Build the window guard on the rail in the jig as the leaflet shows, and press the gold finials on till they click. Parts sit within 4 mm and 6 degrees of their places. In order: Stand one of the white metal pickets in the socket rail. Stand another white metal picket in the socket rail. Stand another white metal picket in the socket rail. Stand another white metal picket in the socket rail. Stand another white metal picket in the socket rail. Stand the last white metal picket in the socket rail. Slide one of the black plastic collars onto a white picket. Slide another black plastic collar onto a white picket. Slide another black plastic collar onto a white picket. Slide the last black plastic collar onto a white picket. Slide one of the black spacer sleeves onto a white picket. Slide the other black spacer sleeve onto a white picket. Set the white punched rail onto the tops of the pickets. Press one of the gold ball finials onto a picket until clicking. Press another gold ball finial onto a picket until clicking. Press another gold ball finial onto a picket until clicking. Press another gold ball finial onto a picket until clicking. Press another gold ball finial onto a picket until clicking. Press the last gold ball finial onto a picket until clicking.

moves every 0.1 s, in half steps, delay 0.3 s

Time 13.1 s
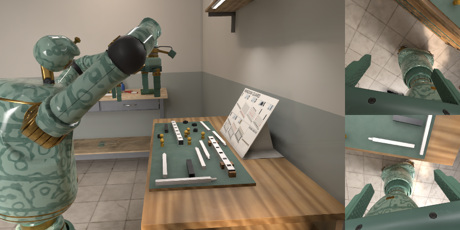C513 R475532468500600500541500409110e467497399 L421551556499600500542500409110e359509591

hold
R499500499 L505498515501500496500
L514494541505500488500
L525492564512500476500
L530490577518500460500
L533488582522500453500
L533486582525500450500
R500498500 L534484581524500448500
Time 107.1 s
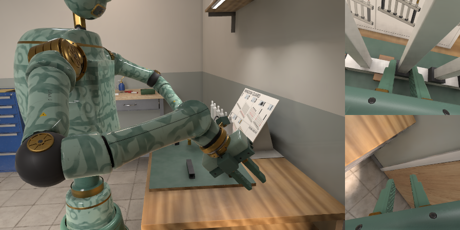C513 R542573377568573503571435471028e439540345 L544602529572569501502499400024e468527579

hold
hold
hold
L496496502
L476480502
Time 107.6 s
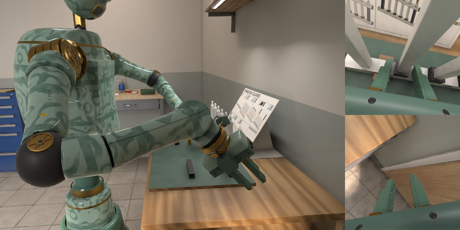C513 R542573377568573503571435471028e439539345 L544602529572569501502499400037e468527579

L452460507504502498500
L426452524518514498500e465466549
L411456537534530499500
L417466543554546498500
L431476542568556498512
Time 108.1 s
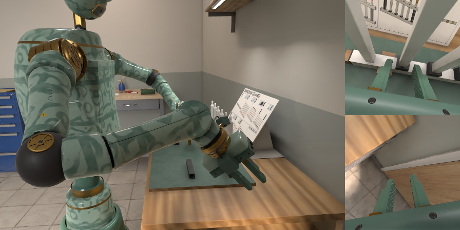C513 R542573377568573503571435471028e439540345 L539598530572569501502500400037e465525583

L438482540575562499500e464464532
L441488540576562500500e459474530
L442490542578562499500e446486532
L441492543578560499500e436496531
L442494542576558500500e433498528
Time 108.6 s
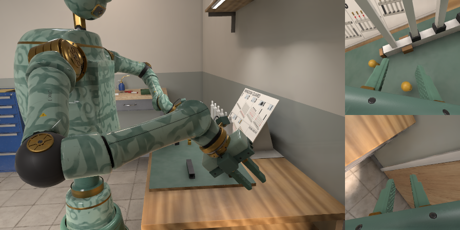C513 R542573377568573503571435471028e439540345 L518589540575566503461548421049e453515596

L442498539578558502500e430500525
L441500540578556502500e429498521
L439502542578556502500e428492518
L443504540578556502500e435488514
L443506540581556501500e439488509
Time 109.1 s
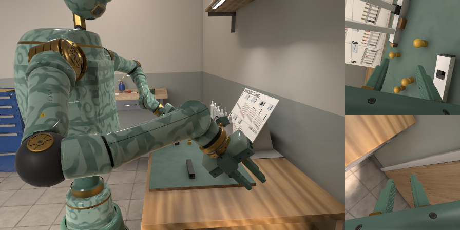C513 R542573377568573503571435471028e439540345 L502587552578562506437578502049e436513604

L443510540581552504500
L439512542581550504500
L430520549575548504500
L427526552562540503500
L445530542538524503500
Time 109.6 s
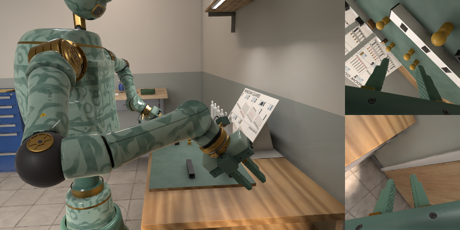C513 R542573377568573503571435471028e439540345 L486589563581558509459544580049e419509607

L471532525513510501500
L489522512503502500500
hold
hold
L499500499
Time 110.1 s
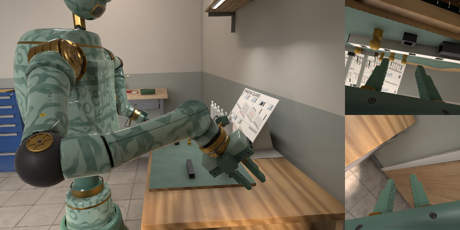C513 R542573377568573503571435471028e439540345 L471596574583555510487500599049e411507608

hold
L503502500
L510514501
L516530501
L514538500
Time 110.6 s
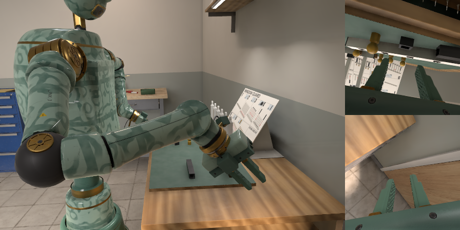C513 R542573377568573503571435471028e440540345 L470597574583555511487500599049e412507608

L510538501e524530495
L504532501e513526495
L499524499
L499512499
L500506500500500503460
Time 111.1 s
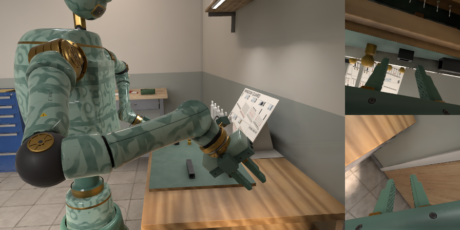C513 R542573377568573503571435471028e440540345 L474605574583555511487500599049e418514607

L500502500499500501460
L500500500500500500465
L500500500
L500494500
L504468496
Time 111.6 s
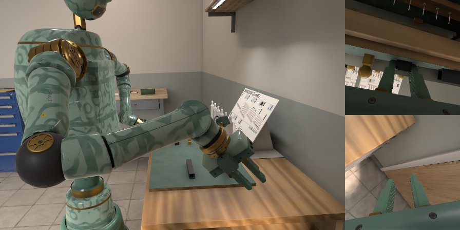C513 R542573377568573503571435471028e440540345 L474608574583555511487500599024e420516606

L511440485
L530426459
L553424432
L565432416
L569440411501502499500
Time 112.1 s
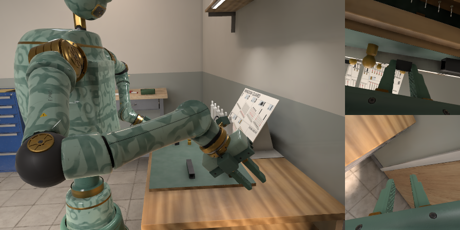C513 R542573377568573503571435471028e440540345 L475602573582556511487500599024e417512607

L570444407500504500500
L570446404499504499500e591538473
L569448406499504499500e601534463
L570446407
L572446406500504500500
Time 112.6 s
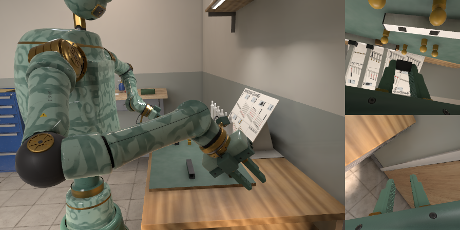C513 R542573377568573503571435471028e440540345 L492584551583556510489500599024e427517605

L570448407
L570446407500504500500
L568446407e592500425
L568446407500502500500
L569446406499504499500
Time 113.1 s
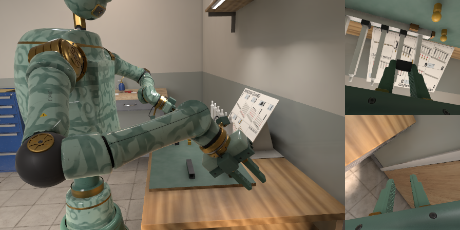C513 R542573377568573503571435471028e440540345 L514568522583555507492499600024e460526588

L570448407499504499500
L570448407500504500500
L568456413
L564466420499502499500
L548490446
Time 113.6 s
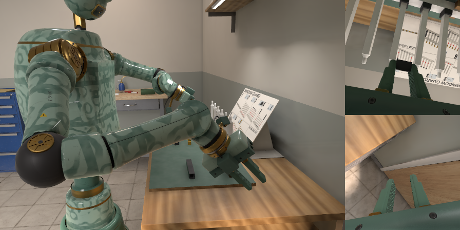C513 R542573377568573503571435471028e440540345 L533554497583555505495499600024e481522564

L530510473
L514512494
hold
L499502501
hold
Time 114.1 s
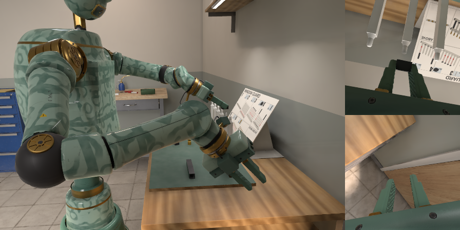C513 R542573377568573503571435471028e440540345 L546549481583555504496499600024e486520551

hold
hold
L501506501
L501512501501498501500
L501518501
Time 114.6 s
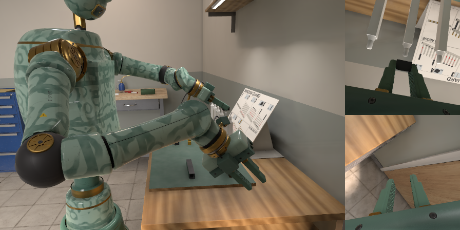C513 R542573377568573503571435471028e440540345 L546550481584555504496499600024e486520551

L500522500
L499524499
L497524500
L499520501
L499514501
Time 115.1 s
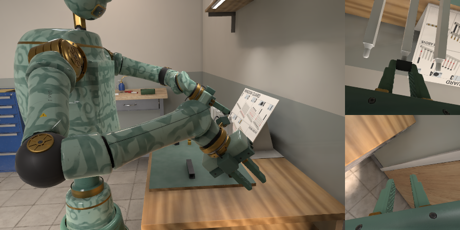C513 R542573377568573503571435471028e440540345 L547555481583555505495499600024e486522550

L500512500
L500516500
L499534499
L499554501
L499568501
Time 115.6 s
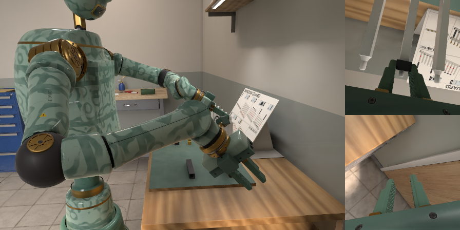C513 R542573377568573503571435471028e440540345 L547560481583555505495499600024e485524550

L500574500e491524492
L499576499e493524490
L497574500e491526489
L497576500
L499572499
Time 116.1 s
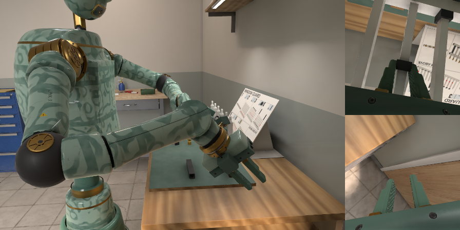C513 R542573377568573503571435471028e440540345 L547576481583555505495499600024e483530548

L497570500
L497562500
L499546501
L497528500
L497514500
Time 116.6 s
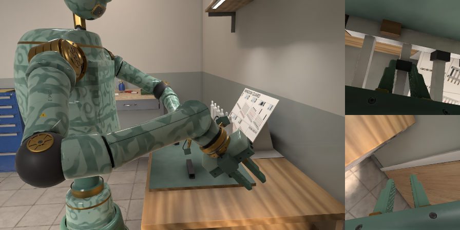C513 R542573377568573503571435471028e440540345 L547597481583555505495499600024e481538543

hold
L500500500
hold
L500500500500500500513
hold
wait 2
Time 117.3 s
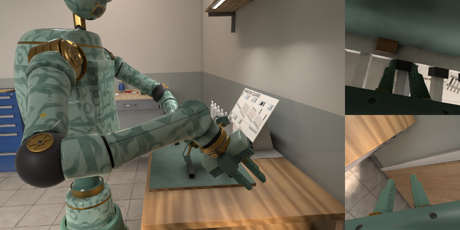C513 R542573377568573503571435471028e440540345 L546602481583555505495499600024e479541541

L494498500
L474484498
L453470497494498500500
L449472493469486504500
L454478490439472509500e477520533
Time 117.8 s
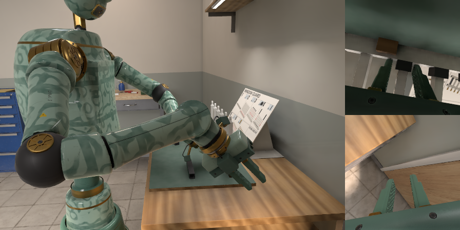C513 R542573377568573503571435471028e440540345 L545602481583555504495499600037e479542542

L467488491425464512500e473524532
L480494492421460514508e468528528
L486498492423458515500e468530522
L484498493421456520500
L486498495424454522500
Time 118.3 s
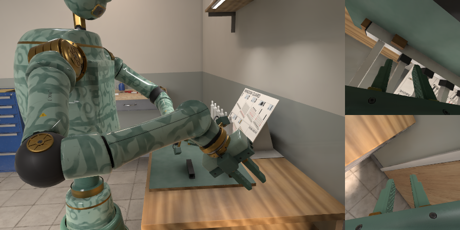C513 R542573377568573503571435471028e439540345 L534596479579561497477535591037e474546550

L486498495426454527500
L486498492430454528500
L484498491430452531500
L484498493432450532500e469524501
L484498493435450535500
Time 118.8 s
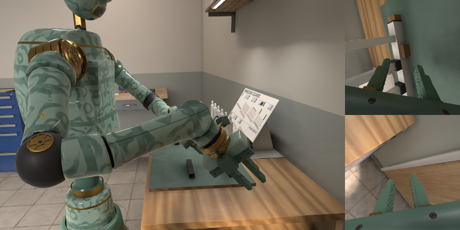C513 R542573377568573503571435471028e440540345 L531596477570569482437572529045e465554554

L486498492436448539500
L486498492439448542500
L483498492443448543500
L483498492445446544500
L483498492448446547500
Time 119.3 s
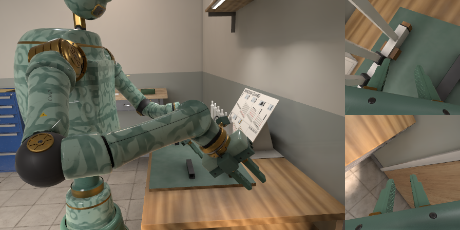C513 R542573377568573503571435471028e439540345 L527595475559574467422541453045e456562554

L484498493449446551500
L486498492451446553500
L484498493455444554500
L483498492458444557500
L483496492460444558500
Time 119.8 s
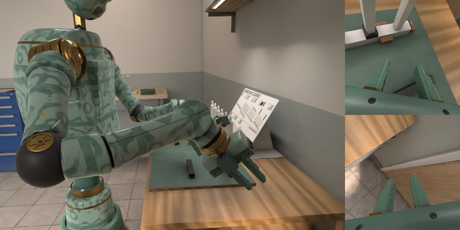C513 R542573377568573503571435471028e439540345 L522594473543577453460469414045e447569547

L483496492462444561500
L483498492467446562500
L484498493468446563500
L484498493471446566500
L483498492474446569500
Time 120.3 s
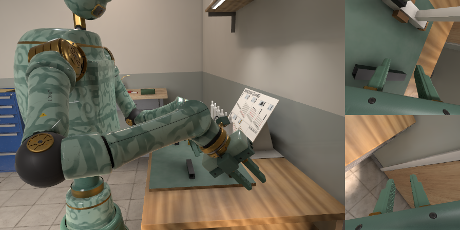C513 R542573377568573503571435471028e440540345 L518594471529577443526436427045e444571541

L481496491477446569500
L480498492481448570500
L478500491483452569500
L478510488489466550500
L477522487495478531500
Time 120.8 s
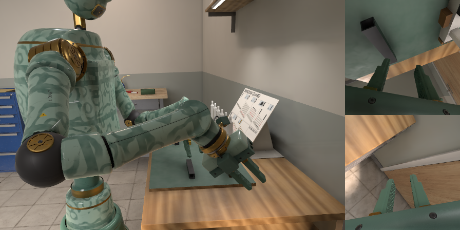C513 R542573377568573503571435471028e440540345 L514593469513574434588461473045e444572536

L484516491498490514500
hold
hold
hold
L501516493
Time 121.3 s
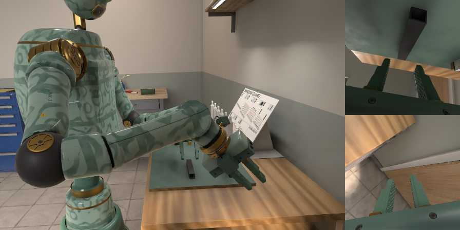C513 R542573377568573503571435471028e440540345 L508596466502571429600499503045e442573534

L501532487
L501540490
L501538493
L500532497
L497524500
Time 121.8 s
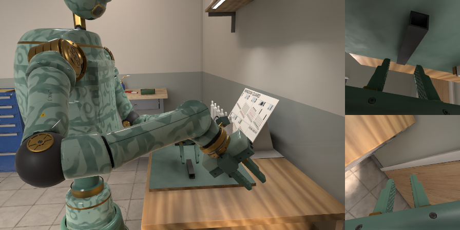C513 R542573377568573503571435471028e439540345 L509601464502570429600499502045e442573533

L499514501
L500504500500500500460
L500500500500500500460
L500500500500500500462
hold
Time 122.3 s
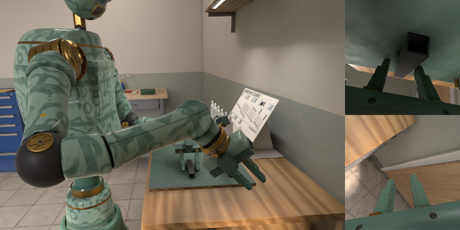C513 R542573377568573503571435471028e440540345 L509608464502570429600499503045e441574531

L500494500
L500468500
L503436500500500497500e510496504
L513408501503504491500e528488505
L524392498508510480500e546480507
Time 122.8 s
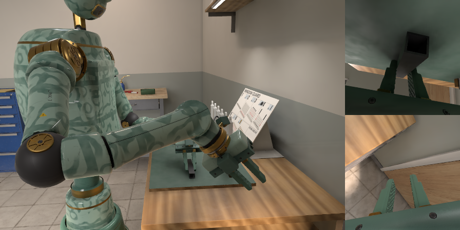C513 R542573377568573503571435471028e439540345 L509607464502570429600499502020e441573531

L533406500518518460500e548478507
L537424502528526444500e541480503
L537434502535532437500
L538438500539534438500
L538442503543534442500
